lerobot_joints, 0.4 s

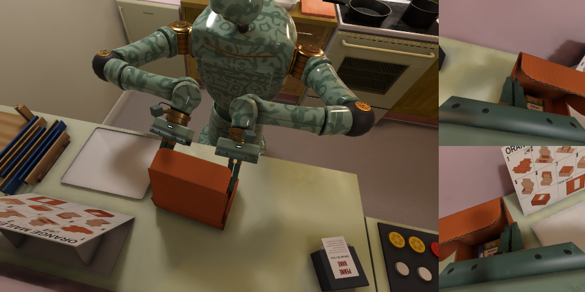R joints 119 29 -88 114 80 -115 130, 668 -104 167, 82 -11 -57, -15 -99 -4, 3. L joints 121 30 -91 113 74 -105 122, 678 98 169, 84 4 -54, 6 -100 2, 2. Torso joints 98. Base. Camera 929 124 711, -56 -13 -82, -28 96 4
{"right_j1.pos": 119.1, "right_j2.pos": 28.7, "right_j3.pos": -87.8, "right_j4.pos": 113.5, "right_j5.pos": 79.6, "right_j6.pos": -114.6, "right_j7.pos": 129.7, "right_grip.pos": 2, "left_j1.pos": 121.3, "left_j2.pos": 30.0, "left_j3.pos": -91.1, "left_j4.pos": 113.5, "left_j5.pos": 73.7, "left_j6.pos": -104.9, "left_j7.pos": 122.2, "left_grip.pos": 2, "t1.pos": 97.8, "forward.pos": 0.0, "left.pos": 0.0, "turn_left.pos": 0.0}

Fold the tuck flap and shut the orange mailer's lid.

{"right_j1.pos": 117.9, "right_j2.pos": 29.0, "right_j3.pos": -90.4, "right_j4.pos": 117.6, "right_j5.pos": 74.1, "right_j6.pos": -117.6, "right_j7.pos": 135.8, "right_grip.pos": 0, "left_j1.pos": 119.7, "left_j2.pos": 30.5, "left_j3.pos": -93.2, "left_j4.pos": 117.7, "left_j5.pos": 67.4, "left_j6.pos": -107.8, "left_j7.pos": 128.4, "left_grip.pos": 0, "t1.pos": 97.8, "forward.pos": 0.0, "left.pos": 0.0, "turn_left.pos": 0.0}
